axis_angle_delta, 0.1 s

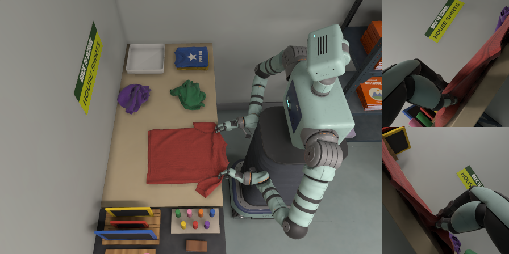R 367 -101 828, 77 0 -64, 62 25 74, 0, tips 12 36 105, 19 42 106, 3 42 105. L 367 163 828, 77 0 -64, -62 25 -75, 0, tips 12 -31 105, 18 -40 105, 5 -40 105. Base. Camera 498 658 2129, 1 -52 -86, -100 1 -1

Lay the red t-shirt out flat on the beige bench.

right position: 0.0 0.0 0.0; gripper: 0.4; thumb: 0.1 -1.2 0.0; index: -0.1 1.4 0.1; middle: 0.0 1.2 0.0
left position: 0.0 0.0 0.0; gripper: 0.4; thumb: 0.0 0.7 -0.1; index: 0.0 -1.6 0.2; middle: -0.1 -1.3 0.1
base: 0.0 0.0 0.0
